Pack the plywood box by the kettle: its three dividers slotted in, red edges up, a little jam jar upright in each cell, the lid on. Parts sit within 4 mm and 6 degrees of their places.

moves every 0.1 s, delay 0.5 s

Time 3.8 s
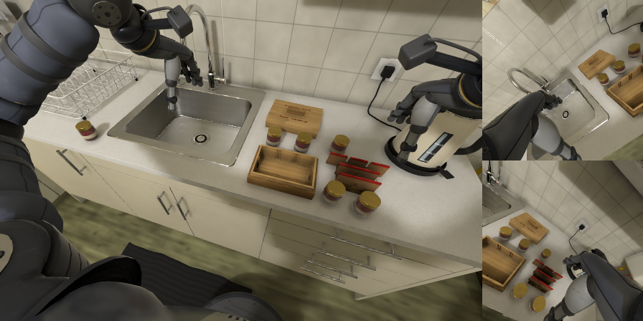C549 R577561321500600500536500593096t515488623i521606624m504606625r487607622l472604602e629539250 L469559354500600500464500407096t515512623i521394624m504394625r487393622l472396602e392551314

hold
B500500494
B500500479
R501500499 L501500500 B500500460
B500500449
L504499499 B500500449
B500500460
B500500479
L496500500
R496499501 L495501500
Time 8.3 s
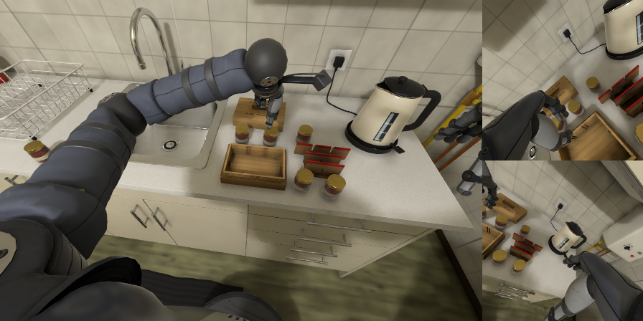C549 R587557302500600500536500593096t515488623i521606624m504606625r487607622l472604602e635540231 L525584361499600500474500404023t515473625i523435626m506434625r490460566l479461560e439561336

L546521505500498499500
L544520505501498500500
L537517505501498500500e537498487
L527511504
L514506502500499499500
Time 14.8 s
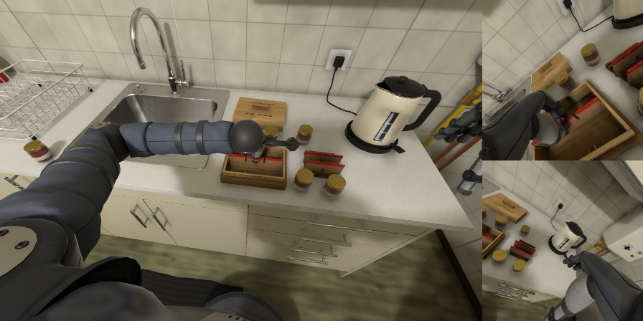C549 R587557302500600500536500593096t515488623i521606624m504606625r487607622l472604602e635540231 L513617354501600503484503401000t515461624i524447625m506447625r490457556l478458551e427575330

Lt500501500i500499500m500499500
L500499500t500502500i500497500m500498500
L500497500t500503500i500496500m500497500
L500488500t500504500i500496500m500496500
L501477500t500505500i500494500m500493500r500502504l501502504
L505466500t500503500r500501504l500501503
L512462501t500503500i500495500m500495500r500502507l501502505
L527473502t500503500m501497500l500500503e530486511
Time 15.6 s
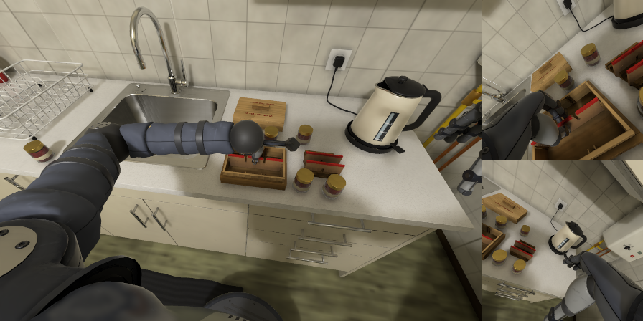C549 R587557302500600500536500593096t515488623i521606624m504606625r487607622l472604602e635540231 L513616354501600503484503401005t515464624i524444625m506445625r490457556l478458551e427575330

L542488504r499500503l500500503e544492510
L550500505499501501500m500499500r500500502l500500502e550497507
L552504504r500500502e550500503
L551505504i500499500l500500501e549499500
L550505504500500500500r500500501l500500501
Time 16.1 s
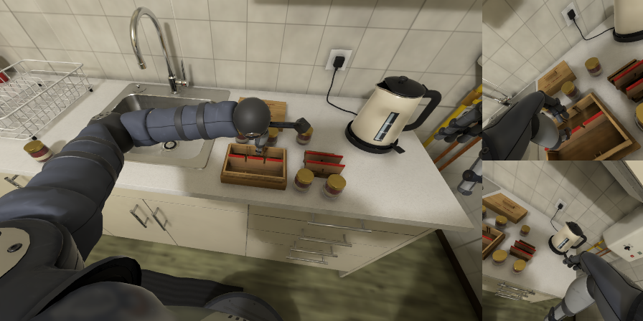C549 R587557302500600500536500593096t515488623i521606624m504606625r487607622l472604602e636540231 L516602354502600503484503401017t515469624i524437625m506437625r490459562l478460555e430571332

L548505505499500500500
L545505504
L535504503
L524503502l501501501
L512501502500501499500
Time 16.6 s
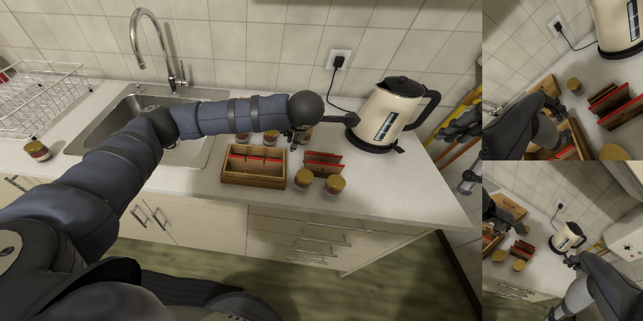C549 R587557302500600500536500593096t515488623i521606624m504606625r487607622l472604602e635540231 L543602356500600501483501402020t515471624i524436625m506436625r490459565l478460558e455568335

hold
hold
hold
hold
hold
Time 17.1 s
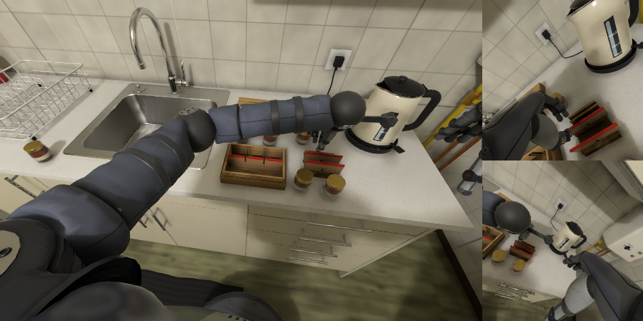C549 R587557302500600500536500593096t515488623i521606624m504606625r487607622l472604602e635540231 L562604358500600500483500402020t515471624i524435625m506436625r490459566l479461559e476567331

L499509500
L499518499500499501500
L499522499e500507498
L501520500t500497500i500503500m500504500
L500518500t500496500
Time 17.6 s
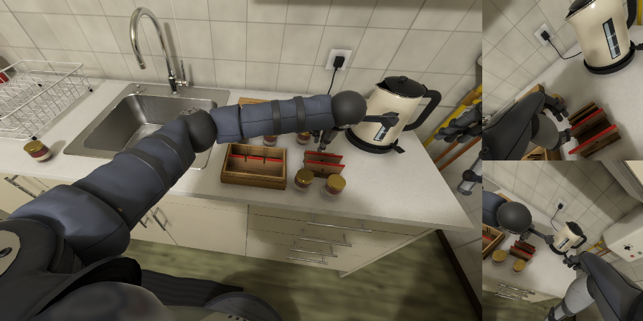C549 R587557302500600500536500593096t515488623i521606624m504606625r487607622l472604602e635540231 L562604358501600500482500402020t515471624i524435625m506436625r490460566l479461560e476567331

L500515499i500504500m500504500
L499508500t500497500i500504500m500505500
L499503500t500497500i500504500
Lt500497500i500504500m500505500
Lt500497500i500504500m500505500
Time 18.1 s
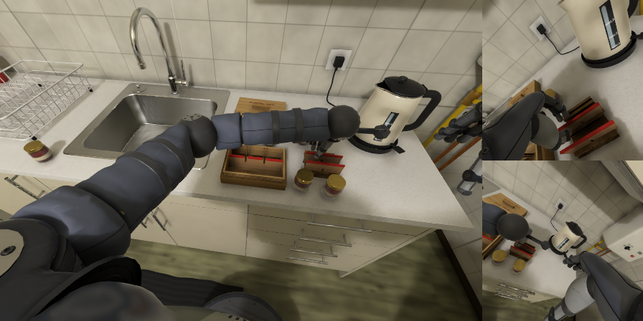C549 R587557302500600500536500593096t515488623i521606624m504606625r487607622l472604602e635540231 L562615358500600500483500402016t515469624i524437625m506439625r490460566l479461560e476572330

Lt500497500i500504500m500505500
Lt500496500i500504500m500504500
Lt500501500i500504500m500500499
L500500500t500498500i499500500m500502499
L500498500t501493498i499501499m500504498r500500499l500500499
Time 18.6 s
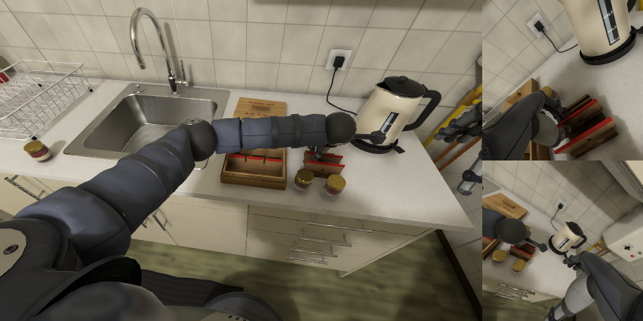C549 R587557302500600500536500593096t515488623i521606624m504606625r487607622l472604602e635540231 L562617358500600500483500402005t515464624i524443625m506446625r490460566l479461560e476573330

L500489500t501488496i499502498m500506497r500500497l500500497
L500477500i499504498l501500497
L500468500i499505498m499507497r500500497
L498465499500501500500r500500497l501499497
L492468499500506500500e489482508
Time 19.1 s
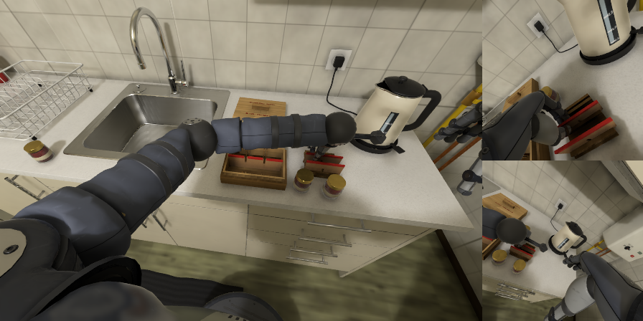C549 R587557302500600500536500593096t515488623i521606624m504606625r487607622l472604602e635540231 L562616358500600500483500402002t515463625i523447625m506447625r490460565l479461559e476573330

L485473499500511500500t501490497r500500497l500500498e478486510
L480483499500516500500m500505498r500500497l500500498
L477493499500518500500
L476498499500518500500
L476501498500518500500r499499498l500499499
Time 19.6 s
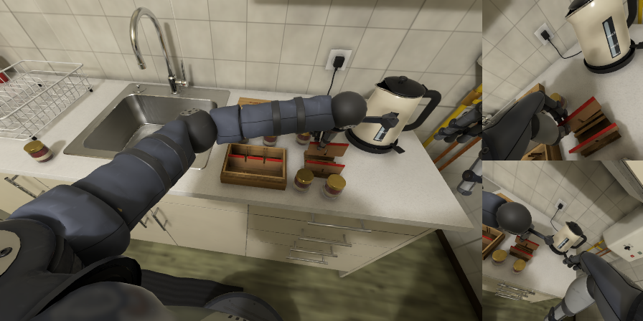C549 R587557302500600500536500593096t515488623i521606624m504606625r487607622l472604602e635540231 L560601358500600500479500402000t515462624i523447625m506448625r490460561l479460555e475566332

L477501498499519500500
L477501499499519500500
L476501499500518500500t500490497i499504499m499506497r500498499l500499499
L476501498500518500500
L476500498499519500500
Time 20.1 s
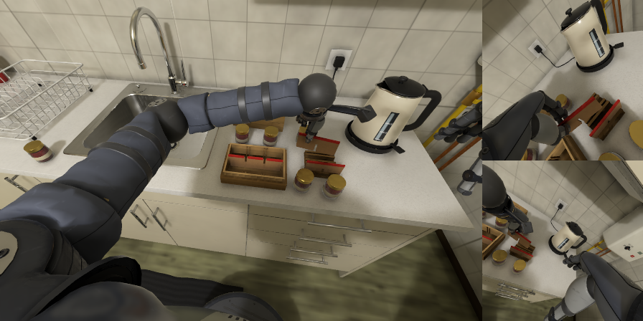C549 R587557302500600500536500593096t515488623i521606624m504606625r487607622l472604602e636540230 L550597357500600501453501412000t515462624i523447625m506448626r491460558l479460553e461565335

L476501499499519500500e469496496
L477501499500518500500
L477501499500518500500
L476502498500519500500
L476501499500519500500
